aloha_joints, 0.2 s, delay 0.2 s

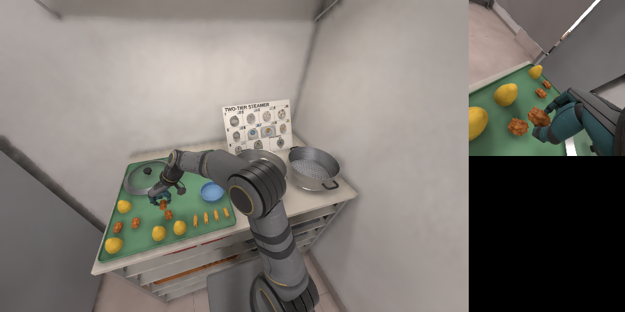R joints -16 24 15 94 35 48 -80, 427 309 86, 0 1 -100, 3 100 1, 14, tips 13 20 105, 13 57 106, 6 37 56. Torso joints 436. Base. Camera 21 136 617, 73 -21 -65, -27 -96 0
[-0.272, 0.418, 0.269, 1.636, 0.612, 0.844, -1.400, 0.18, 0.013, 0.020, 0.105, 0.013, 0.057, 0.106, 0.006, 0.037, 0.056, 0.436, 0.000, 0.000, 0.000]

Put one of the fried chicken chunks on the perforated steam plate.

[-0.105, 0.138, 0.176, 1.875, 0.678, 0.840, -1.338, 0.00, 0.014, 0.027, 0.104, 0.014, 0.051, 0.104, 0.005, 0.037, 0.056, 0.436, 0.000, 0.000, 0.000]
